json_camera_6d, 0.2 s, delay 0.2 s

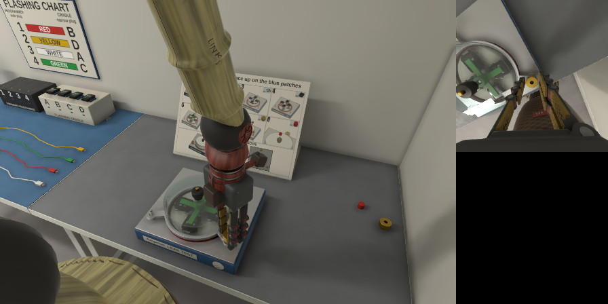R 4 177 619, 3 79 61, 66 45 -61, 32. Base. Camera 1393, -3 -79 -61
{"arm": {"position": [0.004, 0.177, 0.619], "rotation": [0.754, -0.417, 0.507, 0.657, 0.449, -0.606], "gripper": 0.032}, "base": [0.000, 0.000, 0.000]}

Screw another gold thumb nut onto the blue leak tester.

{"arm": {"position": [0.003, 0.177, 0.619], "rotation": [0.753, -0.417, 0.509, 0.657, 0.447, -0.607], "gripper": 0.000}, "base": [0.000, 0.000, 0.000]}
